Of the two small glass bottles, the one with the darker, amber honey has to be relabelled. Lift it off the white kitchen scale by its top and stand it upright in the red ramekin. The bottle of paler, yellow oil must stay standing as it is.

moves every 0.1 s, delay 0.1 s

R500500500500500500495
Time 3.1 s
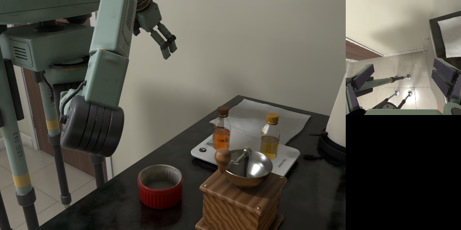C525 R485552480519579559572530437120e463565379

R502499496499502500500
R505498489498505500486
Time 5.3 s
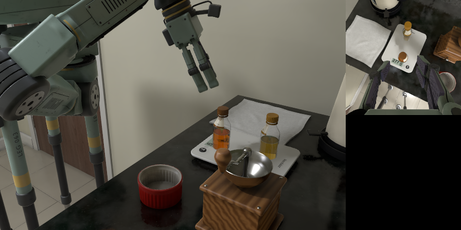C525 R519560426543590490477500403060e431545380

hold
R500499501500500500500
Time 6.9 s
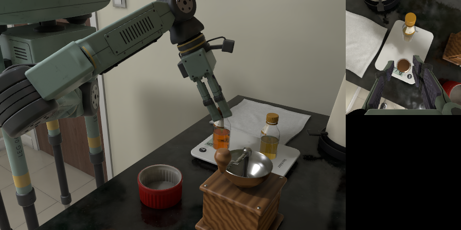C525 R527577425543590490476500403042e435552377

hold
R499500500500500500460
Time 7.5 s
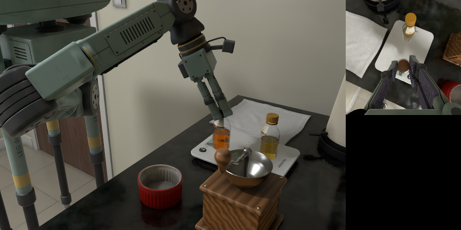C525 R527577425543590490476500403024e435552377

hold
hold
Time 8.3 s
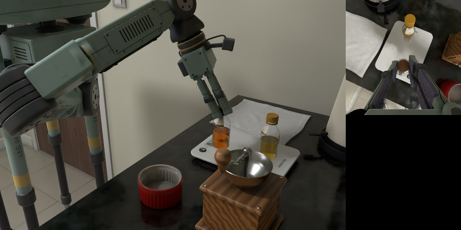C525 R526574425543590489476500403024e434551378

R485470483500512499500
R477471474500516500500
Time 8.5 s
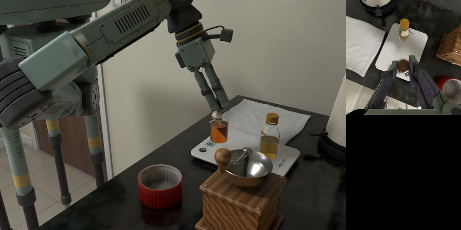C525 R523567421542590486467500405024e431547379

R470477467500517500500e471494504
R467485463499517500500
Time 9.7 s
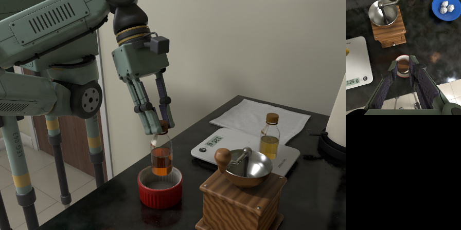C525 R492567387527590465421500439024e396549386

hold
hold
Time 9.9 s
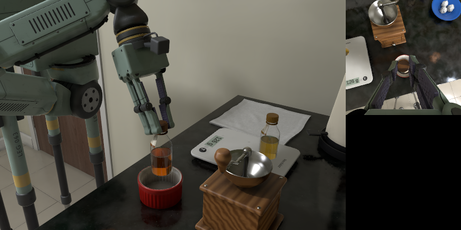C525 R492567387527590465421500438024e396549386

hold
R499507500
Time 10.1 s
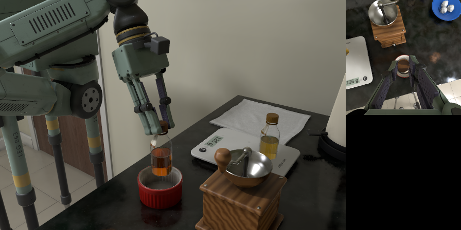C525 R492567387527590465421500438024e396549386

R498516500
R498520499
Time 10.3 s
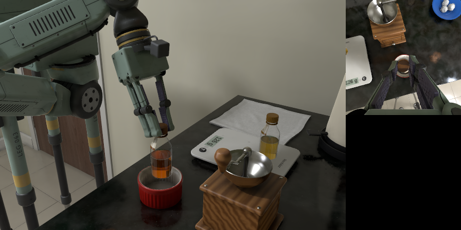C525 R492571387527590465421500438024e395551386

R499520499
R499518500
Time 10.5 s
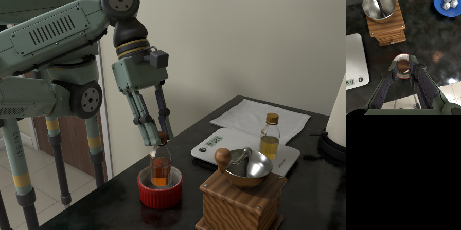C525 R491575386527590465421500438024e394554386

R499514500
R500508500
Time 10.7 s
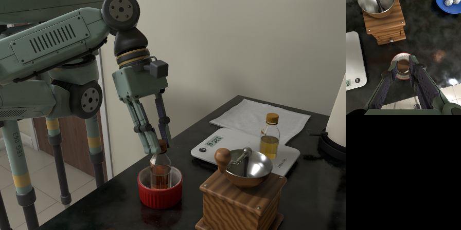C525 R491579386527590465421500438024e393555385

R500504500
hold
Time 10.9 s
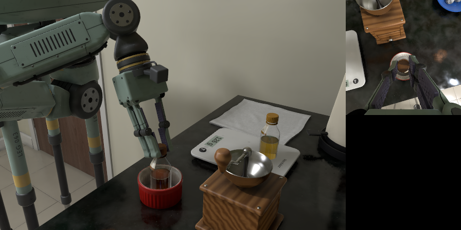C525 R491580386527590465421500438024e393556385

hold
hold
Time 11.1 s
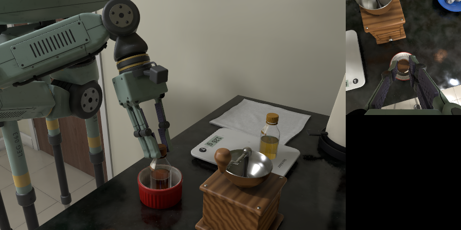C525 R491580386527590465421500438024e393556385

R500501500
R500503500
R500500500
hold
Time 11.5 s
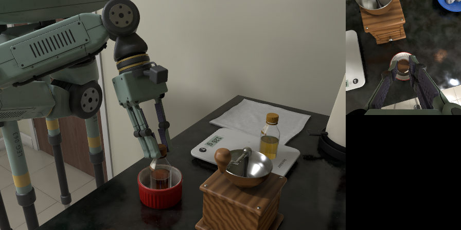C525 R491580386528589465421500438024e392556385

hold
hold
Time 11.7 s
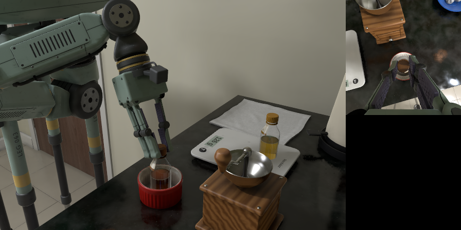C525 R491580386527590465421500438024e393556385

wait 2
R500500500500500500518
hold
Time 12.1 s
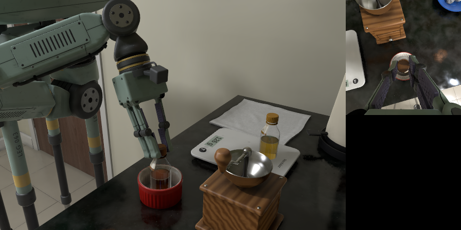C525 R491580386527590465421500438024e393556385

hold
hold
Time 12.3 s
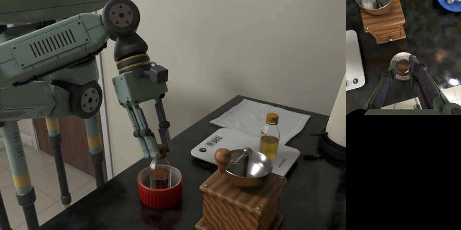C525 R491580386527590465421500438031e393556385

hold
hold
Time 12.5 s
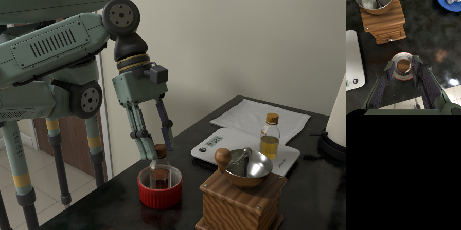C525 R491580386527590465421500438042e393556385

R500499500500500500515
R498493503
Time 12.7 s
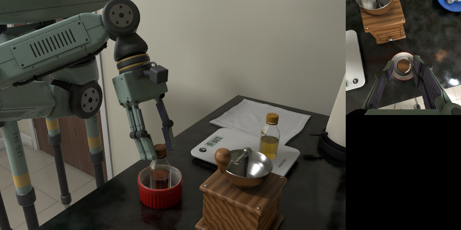C525 R491580386527590465421500438042e393556385

R496484506500500500535
R493474509
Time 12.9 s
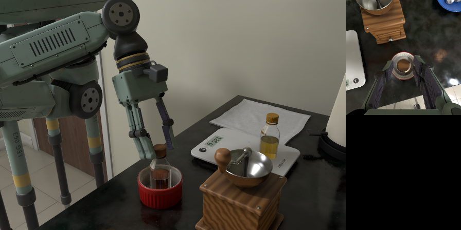C525 R491577387527590465421500438051e392554386

R491466511500500500534
R491461512
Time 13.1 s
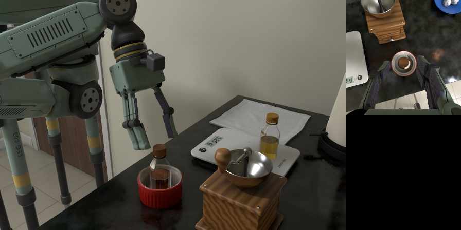C525 R489571389528589465421500438068e392550388

R492462510
R495468508
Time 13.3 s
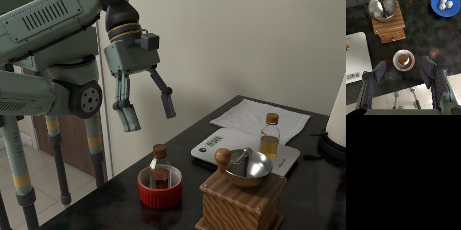C525 R487562392528589465421500438086e393546390

R496476506
R498486503
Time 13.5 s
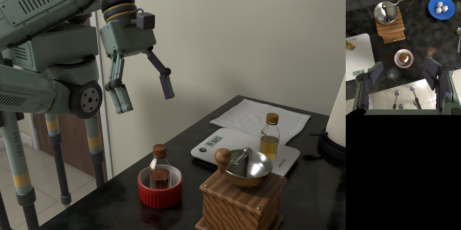C525 R486555394528589465421500438089e393543391

hold
hold
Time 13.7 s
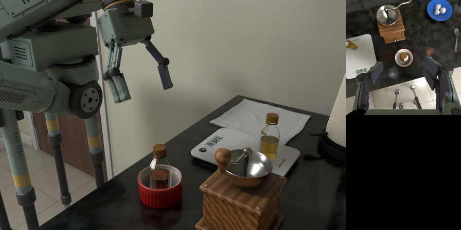C525 R485553394528590465421500438089e394542391

hold
hold
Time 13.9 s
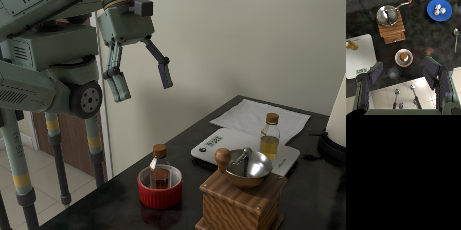C525 R486553394527590465421500438089e394542391

hold
hold
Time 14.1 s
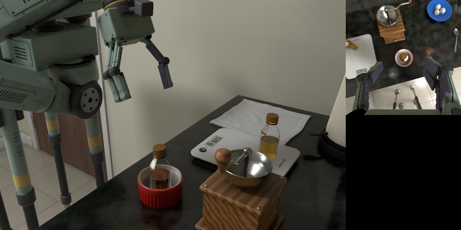C525 R485553394527590465421500438089e394542391

hold
hold
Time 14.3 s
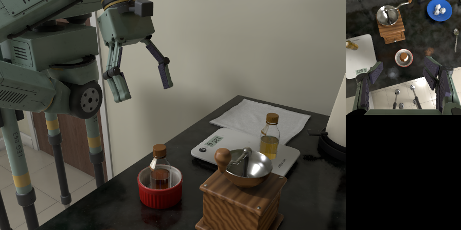C525 R486553394527590465421500438089e394542391

hold
hold
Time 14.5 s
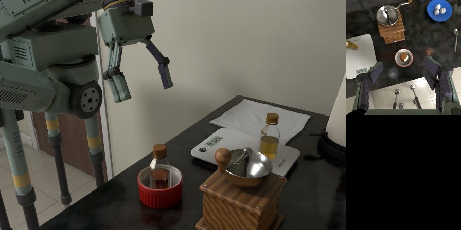C525 R486553394527590465421500438089e394542391

done
